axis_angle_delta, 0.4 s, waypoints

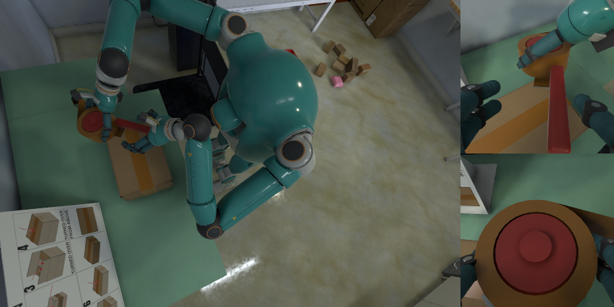R 554 -113 229, 48 15 -86, 12 -99 -10, 99, tips 0 -60 146, 12 56 147, -12 57 147. L 452 -17 292, 63 -47 -62, -59 -81 1, 77, tips 0 48 146, 12 -46 147, -12 -46 147. Base. Camera 416 304 931, -31 -23 -92, -90 39 21

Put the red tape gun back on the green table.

right position: 1.1 -6.4 -0.8; rotation: 0.02 -0.23 0.97 15.6; gripper: 8.5; thumb: 0.0 3.2 -0.1; index: 0.0 -2.7 -0.1; middle: 0.0 -2.7 -0.1
left position: -2.0 9.7 0.6; rotation: 0.04 -0.01 -1.00 6.4; gripper: 7.9; thumb: 0.0 0.1 0.0; index: 0.0 -0.1 0.0; middle: 0.0 -0.1 0.0
base: 0.0 0.0 0.0
